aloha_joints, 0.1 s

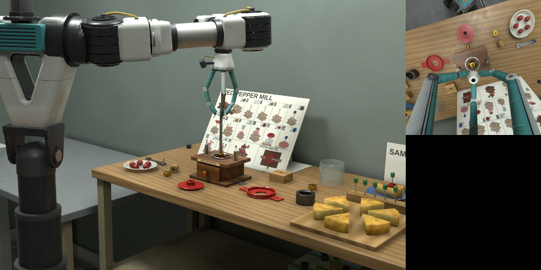R joints 99 64 -97 104 94 -89 22, 563 -379 236, 2 2 -100, 95 31 3, 29, tips 0 -20 199, 18 10 198, -18 11 199. Torso joints 510. Base. Camera -1251 -803 566, 94 25 -21, 26 -96 1
[1.726, 1.109, -1.689, 1.817, 1.635, -1.546, 0.388, 0.16, 0.000, -0.020, 0.199, 0.018, 0.010, 0.198, -0.018, 0.011, 0.199, 0.510, 0.000, 0.000, 0.000]

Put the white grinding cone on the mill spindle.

[1.708, 1.111, -1.696, 1.820, 1.622, -1.525, 0.389, 0.08, 0.000, -0.010, 0.196, 0.005, 0.003, 0.194, -0.002, 0.003, 0.194, 0.510, 0.000, 0.000, 0.000]
